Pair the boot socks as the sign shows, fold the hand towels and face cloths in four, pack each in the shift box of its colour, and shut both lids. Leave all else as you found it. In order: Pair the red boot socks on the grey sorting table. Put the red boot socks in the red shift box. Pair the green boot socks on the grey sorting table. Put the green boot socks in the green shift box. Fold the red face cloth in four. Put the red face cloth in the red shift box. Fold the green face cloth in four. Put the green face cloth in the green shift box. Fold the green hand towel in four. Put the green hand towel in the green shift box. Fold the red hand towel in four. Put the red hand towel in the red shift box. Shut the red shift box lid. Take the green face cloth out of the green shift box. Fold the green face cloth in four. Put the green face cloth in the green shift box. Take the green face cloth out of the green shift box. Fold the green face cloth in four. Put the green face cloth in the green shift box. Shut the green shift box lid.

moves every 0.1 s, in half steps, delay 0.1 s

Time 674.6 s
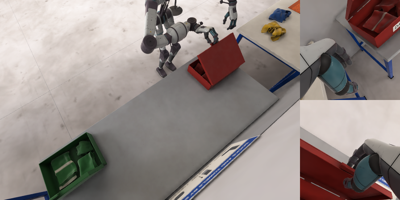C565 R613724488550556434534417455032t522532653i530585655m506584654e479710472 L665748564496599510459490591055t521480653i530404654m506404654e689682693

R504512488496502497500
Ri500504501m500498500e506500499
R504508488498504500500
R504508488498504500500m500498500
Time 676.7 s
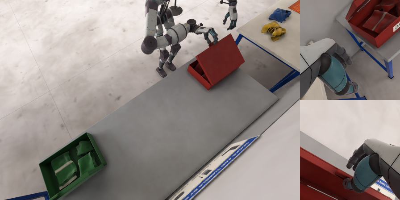C565 R612724488550552431531415458034t521530654i530583655m506587656e480711472 L665748563496599510459489591055t521480653i530404654m506404654e689682693

R497494504t500504500
Rt500504499
Rt500505499
hold
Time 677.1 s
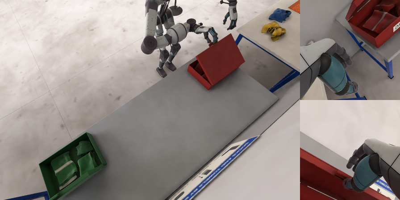C565 R612723488550552431531415458031t521532653i530583655m506583655e479711472 L665748563496599510459489591055t521480653i530404654m506404654e689682693

hold
R497504504t500504499
R495510505498500498500
R495518509496500497500e501508504
R492524511494500497500
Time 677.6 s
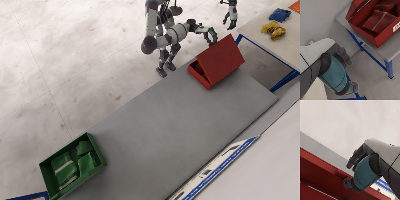C565 R611724489551551431530414459029t521534653i530583655m506583655e479712473 L665748563496599510459489591055t521480653i530404654m506404654e689682693

R492524511495500495500
R493526509497500496500
R495524509494500497500t500502500
R495524509494500497500t500501500
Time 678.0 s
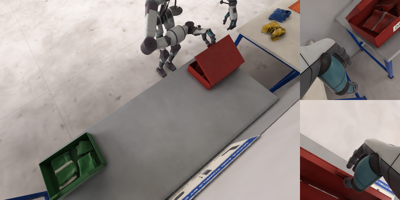C565 R610729491552547429528412462029t521534653i530583655m506583655e478716475 L665748563496599510459489591055t521480653i530404654m506404654e689682693

R495524507494500497500e501512504
R493526507496500497500e501510504
R495526507497500496500e501514506
R495526507495500495500
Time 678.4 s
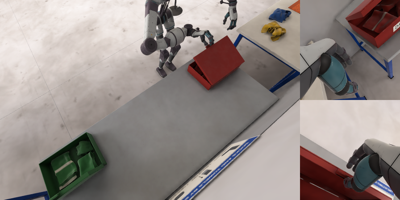C565 R609734493554543428526410465029t521533653i530583655m506583655e478719476 L665748563496599510459489591055t521480653i530404654m506404654e689682693

R495526507494500497500
R493526507496500497500t500501500
R495526505496500497500
R495526505494500497500t501501500
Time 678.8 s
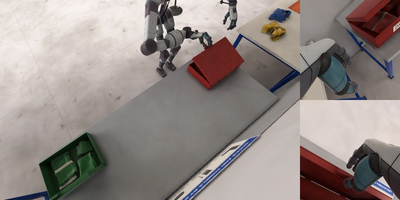C565 R607740495555540426523408468030t521533653i530583655m506583655e478723478 L665748563496599510459489591055t521480653i530404654m506404654e689682693

R495524505495500495500e505512507
R495526505495500495500e505512505
R497526506494500497500t500502499e505512507
R497528506496500497500e505516509
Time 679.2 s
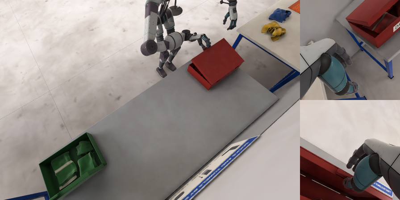C565 R606745496556535425521406472031t522532654i530583655m506583655e478726479 L665748563496599510459489591055t521480653i530404654m506404654e689682693

R497524504495500495500t500503499e505514509
R495526505494500497500
R497524504494500497500
R497520504496500497500
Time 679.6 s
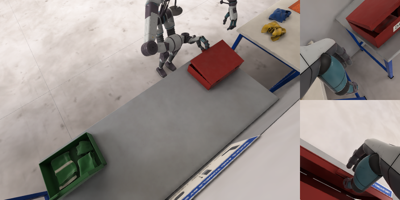C565 R606751497557530423518405476031t522532653i530583655m506583655e479729481 L665748563496599510459489591055t521480653i530404654m506404654e689682693

R498514502498500498500t500504500
R500510502498500498500
R500506502
R500502500
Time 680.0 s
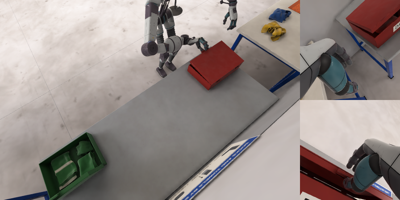C565 R605754497557528423516404478030t521533653i530583655m506583655e479730482 L665748563496599510459489591055t521480653i530404654m506404654e689682693

hold
Rt500503499
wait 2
R500502500
R500506500498502500500
R500508500
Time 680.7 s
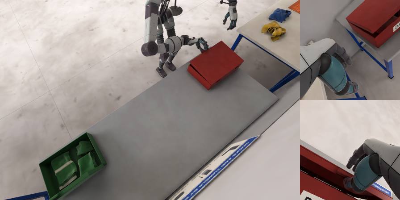C565 R605754497557527422516404478029t521533653i530583655m506583655e479731482 L665748563496599510459489591055t521480653i530404654m506404654e689682693

R498508500498500498500
R498506500498500498500t500502500
R498508500e506500499
R500508500498500500500
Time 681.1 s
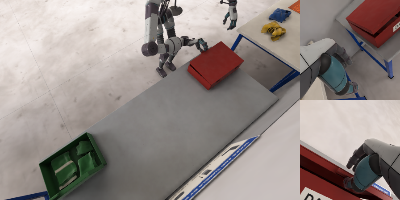C565 R605756497557526422515403479030t522533653i530583655m506583655e480732483 L665748563496599510459489591055t521480653i530404654m506404654e689682693

R500508500496500499500
R500506500
R500508500498500498500
R500508500498500498500
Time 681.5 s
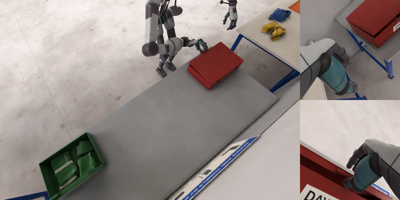C565 R605758497557524421514403481030t522533653i530583655m506583655e481732483 L665748563496599510459489591055t521480653i530404654m506404654e689682693

R500508500498500498500
R500506500498500498500e491514511
R500508500498500500500e486520516
R498508500496500499500e486518514
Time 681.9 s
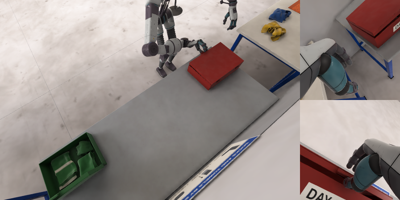C565 R605759498557522421513402482030t521533653i530583655m506583655e479735485 L665748563496599510459489591055t521480653i530404654m506404654e689682693

R498506500496500497500t499502499
R498508500
R500506502498500498500
R500506502
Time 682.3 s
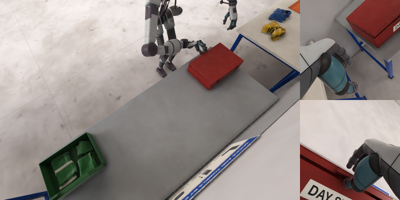C565 R605761498558519421511402484031t521532653i530583655m506583655e479737487 L665748563496599510459489591055t521480653i530404654m506404654e689682693

R500504500498500500500t500503500
R498502500
Rt500504500
hold
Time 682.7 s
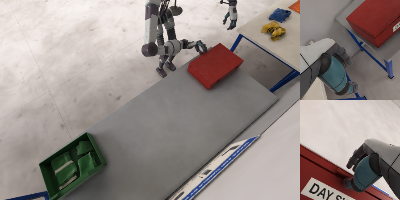C565 R605762498558519420511402485030t521533654i530583655m506583655e479738487 L665748563496599510459489591055t521480653i530404654m506404654e689682693

R500500500
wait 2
R500500500t499503499
R500502500
hold
R500504500
R500504500t500502499
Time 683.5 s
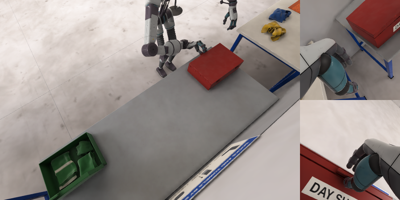C565 R605762498558519420511402485029t521533653i530583655m506583655e479738487 L665748563496599510459489591055t521480653i530404654m506404654e689682693

R500504500
R500504500
hold
R500504500t500500501
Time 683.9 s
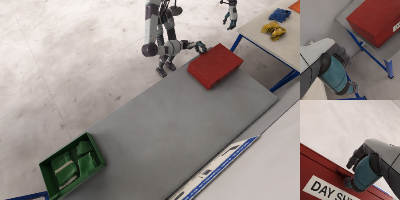C565 R605763498558519420511402485028t521535652i530583655m506583655e479738487 L665748563496599510459489591055t521480653i530404654m506404654e689682693

R500504500t500498501
hold
R500502500
hold
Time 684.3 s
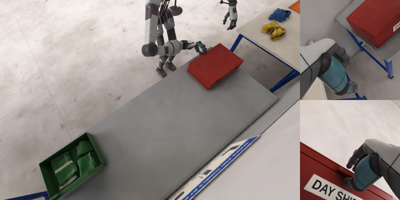C565 R605764498558519420511402485029t521533653i530583655m506583655e479739488 L665748563496599510459489591055t521480653i530404654m506404654e689682693

hold
hold
R490500513
R480500528
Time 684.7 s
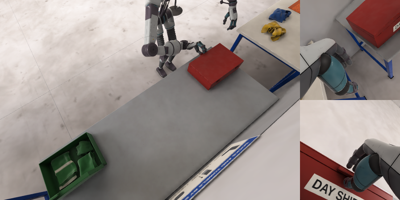C565 R604764499558519421511402485029t521533653i530583655m506583655e479739488 L665748563496599510459489591055t521480653i530404654m506404654e689682693

R473498537504500503500e476514515
R471490537507500505500e461516519
R479474523517500510500
R487460508524498517500
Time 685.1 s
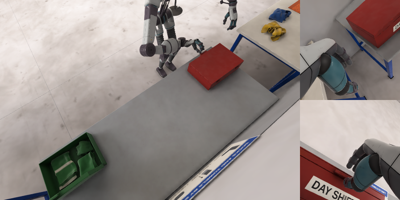C565 R599762505556527422516404478029t521533653i530583655m506583655e472741491 L665748564496599510459489591055t521480653i530404654m506404654e689682693

R492444499528498520500
R492442497530498520500e479460479
R495442493530500520500e487458476
R500446488528500520500e493458475
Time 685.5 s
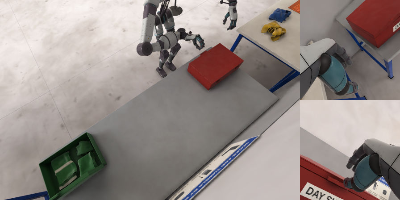C565 R597751505551551431530414459029t521533653i530583655m506583655e467733486 L665748563496599510459489591055t521480653i530404654m506404654e689682693

R502450482528500520500e497458473
R505450476530500520500e502454470
R508450471530500520500e506448469
R508450467530500520500
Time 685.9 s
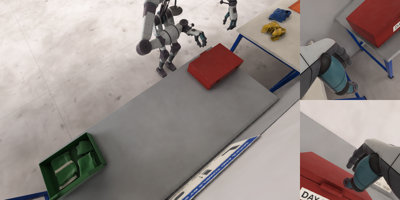C565 R598741500542571444542430442029t521533653i530583655m506583655e468723480 L665748563496599510459489591055t521480653i530404654m506404654e689682693

R511454465529500522500
R511456465529500522500
R511460465528500520500e514444474
R511462465530500520500e513444476
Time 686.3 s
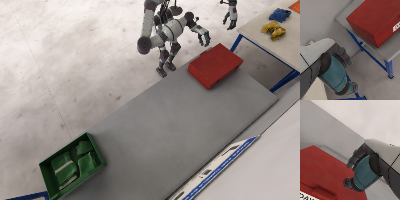C565 R599733494529587461552451430029t521533653i530583655m506583655e470712474 L665748564496599510459489591055t521480653i530404654m506404654e689682693

R513464463530500520500e515448478
R513466459530500520500
R516470458529500522500
R516472458530500520500
